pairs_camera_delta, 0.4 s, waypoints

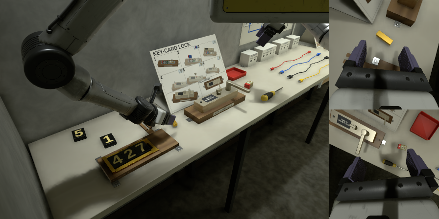R 431 -318 1008, -42 65 63, 31 -56 77, 94. L -4 25 908, 48 13 87, 78 38 -49, 75. Base. Camera 604, -3 -83 -55

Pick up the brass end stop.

R: position x=+0 y=+0 z=+0 | L: position x=+30 y=-23 z=+37 rotation rx=-2.8 ry=+24.6 rz=+14.3 | base forward=+0 left=+0 turn_left=+0.0
